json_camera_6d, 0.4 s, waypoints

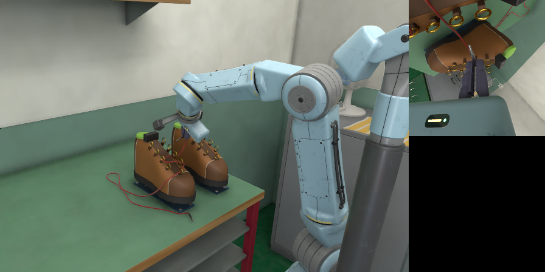R -58 -9 1062, -13 57 81, -61 -69 38, 5. Base. Camera 563, 5 -93 -36
{"arm": {"position": [-0.058, -0.009, 1.062], "rotation": [-0.777, 0.448, -0.441, -0.614, -0.691, 0.380], "gripper": 0.005}, "base": [0.000, 0.000, 0.000]}

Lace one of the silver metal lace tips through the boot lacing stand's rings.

{"arm": {"position": [-0.071, 0.007, 1.055], "rotation": [-0.778, 0.449, -0.439, -0.613, -0.694, 0.378], "gripper": 0.000}, "base": [0.000, 0.000, 0.000]}
